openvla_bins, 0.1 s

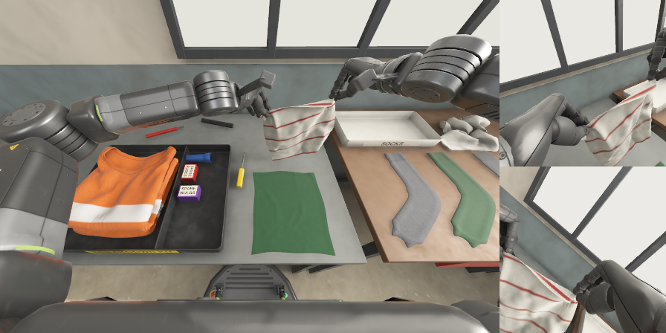R 243 -199 464, -8 22 97, -18 -96 21, 0, tips 15 42 124, 26 49 126, 5 42 122, -10 43 56, -22 42 51. L 51 -165 512, 50 37 78, -10 92 -38, 0, tips 15 -42 124, 22 -50 126, 4 -47 125, -13 -47 122, -27 -49 109. Base. Head 0 50. Camera 561, 0 -60 -80

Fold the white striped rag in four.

130 132 131 126 130 129 2 128 128 128 128 128 128 128 128 128 128 128 128 128 128 128 128 127 124 132 122 132 0 128 128 128 128 128 128 128 128 128 128 128 128 128 128 128 128 128 128 128 128
